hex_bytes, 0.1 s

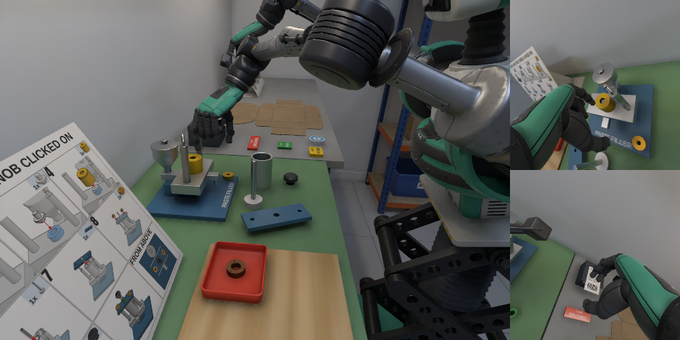R -30 152 927, 0 100 0, -96 0 27, 42, tips 15 18 124, 24 75 125, 6 76 125, -10 40 66, -22 39 59. L -95 277 685, 0 100 0, 83 0 56, 45, tips 15 -5 124, 15 -88 125, 6 -43 73, -10 -41 64, -22 -40 58. Base. Camera 422, 1 46 89, 100 -2 0

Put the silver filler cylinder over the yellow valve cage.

8008008008008008008FA8008008008008008008008008008008008008008008007E889C7FA8048018E88758008008008008008008007FF80D800800800800800800800800800
